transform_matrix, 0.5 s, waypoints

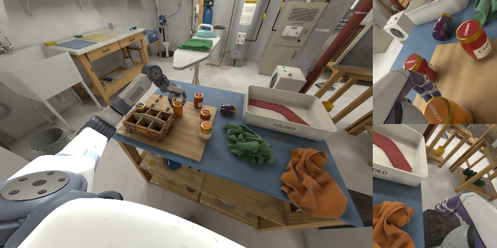R 460 -396 243, 0 0 -100, 88 -48 0, 96, tips 15 -12 123, 21 106 124, 4 106 125, -13 107 122, -28 104 102. L 628 277 99, 0 1 -100, -71 70 0, 46, tips 15 -16 124, 24 -76 125, 6 -77 125, -10 -40 63, -21 -39 57. Camera 124 29 543, 63 24 -74, 36 -93 0
right matrix: 0.475 0.880 0.000 0.460 0.880 -0.475 0.002 -0.396 0.001 -0.001 -1.000 0.243; gripper: 0.096; thumb: 0.015 -0.012 0.123; index: 0.021 0.106 0.124; middle: 0.004 0.106 0.125; ring: -0.013 0.107 0.122; little: -0.028 0.104 0.102
left matrix: -0.700 -0.714 0.003 0.628 -0.714 0.700 0.005 0.277 -0.006 0.001 -1.000 0.099; gripper: 0.046; thumb: 0.015 -0.016 0.124; index: 0.024 -0.076 0.125; middle: 0.006 -0.077 0.125; ring: -0.010 -0.040 0.063; little: -0.021 -0.039 0.057

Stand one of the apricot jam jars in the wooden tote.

right matrix: 0.474 0.881 -0.002 0.460 0.881 -0.474 0.001 -0.397 0.000 -0.002 -1.000 0.243
left matrix: -0.700 -0.714 0.004 0.614 -0.714 0.700 0.005 0.294 -0.006 0.001 -1.000 0.174; gripper: 0.030; thumb: 0.017 -0.039 0.119; index: 0.023 -0.063 0.123; middle: 0.006 -0.064 0.122; ring: -0.010 -0.040 0.059; little: -0.021 -0.040 0.054
